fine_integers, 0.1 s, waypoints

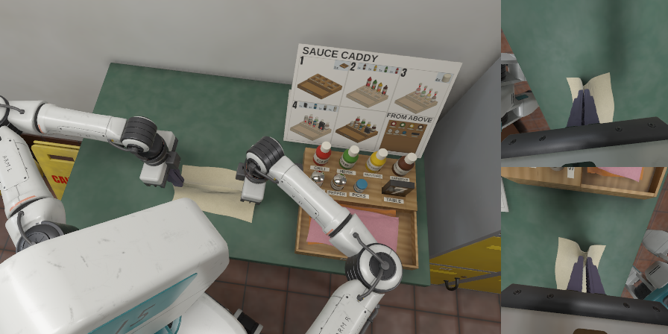R 416 55 899, -5 13 -99, -91 -42 0, 8. L 336 228 899, 6 -13 -99, 91 41 0, 2. Base. Camera 144 -129 1838, 33 21 -92, 57 -82 1
41590,5472,89873,-25725,16488,1794,767,33626,22792,89928,16333,25300,-1186,176,0,0,0

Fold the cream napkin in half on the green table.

41129,3422,91006,-25592,16647,1853,650,33036,20800,91114,16578,25146,-1222,0,31,-7,-4
